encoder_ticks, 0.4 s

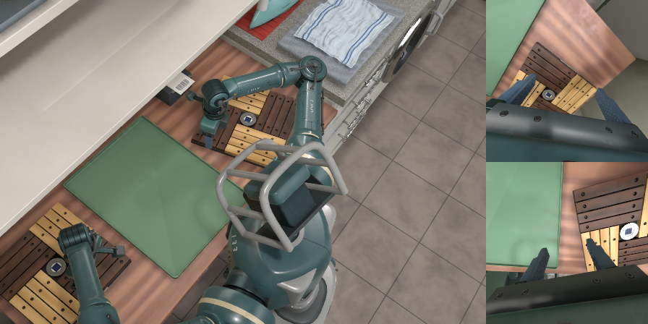R joints 109 75 -97 125 -79 97 47, 350 -306 1008, 0 0 -100, 6 -100 0, 70. L joints -35 141 39 105 -53 74 -125, 433 234 1058, 0 1 -100, -22 97 1, 110. Torso joints 370. Base. Camera -28 534 2399, 16 -49 -86, -91 -41 6
3293,2898,946,3469,1149,3151,2582,70,1646,3648,2497,3248,1441,2890,627,110,370,0,0,2048

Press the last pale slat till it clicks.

3275,2699,928,3347,1152,3093,2650,70,1645,3647,2497,3249,1440,2888,627,110,371,0,0,2048
